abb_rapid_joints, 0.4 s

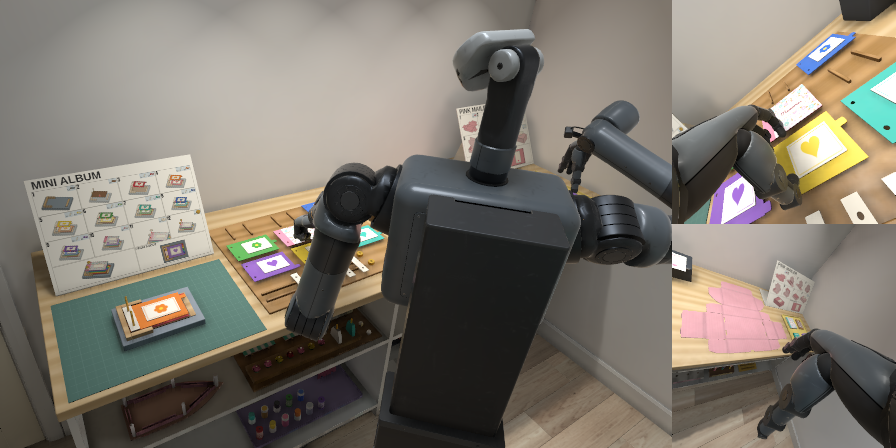R joints 27 79 -12 130 65 -82 50, 538 -282 338, 0 0 -100, 100 0 0, 96, tips 17 -13 122, 29 106 123, 6 107 125, -18 107 121. L joints -13 12 -2 117 -16 -80 51, 444 389 42, -1 0 -100, -67 -75 1, 37, tips 17 -9 115, 27 -83 116, 6 -44 74, -13 -40 67. Torso joints 720. Base. Camera -700 115 847, 84 15 -52, 21 -97 7
T_ROB_R: MoveAbsJ [27.0,79.5,-12.0,129.8,64.5,-81.6,49.7], vmax, fine, tool0;
T_ROB_R: g_MoveTo 96.0;
T_ROB_R: Set_thumb [16.8,-12.7,121.9];
T_ROB_R: Set_index [29.1,106.0,123.5];
T_ROB_R: Set_middle [5.6,107.0,124.6];
T_ROB_R: Set_ring [-18.0,106.8,121.1];
T_ROB_L: MoveAbsJ [-13.1,12.4,-2.0,116.7,-16.3,-80.4,50.9], vmax, fine, tool0;
T_ROB_L: g_MoveTo 37.5;
T_ROB_L: Set_thumb [17.0,-9.3,114.5];
T_ROB_L: Set_index [27.1,-83.0,115.9];
T_ROB_L: Set_middle [5.6,-43.5,74.4];
T_ROB_L: Set_ring [-13.1,-39.9,66.5];
Set_torso [719.7];
Set_base [0.0,0.0,0.0];

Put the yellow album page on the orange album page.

T_ROB_R: MoveAbsJ [26.9,79.5,-11.8,129.9,64.6,-81.7,49.7], vmax, fine, tool0;
T_ROB_L: MoveAbsJ [-8.5,12.5,-5.3,112.4,-20.5,-85.8,61.5], vmax, fine, tool0;
T_ROB_L: g_MoveTo 37.4;
T_ROB_L: Set_thumb [17.1,-9.2,114.5];
T_ROB_L: Set_index [27.0,-82.6,116.4];
T_ROB_L: Set_middle [5.6,-43.7,73.7];
T_ROB_L: Set_ring [-13.1,-39.9,66.6];
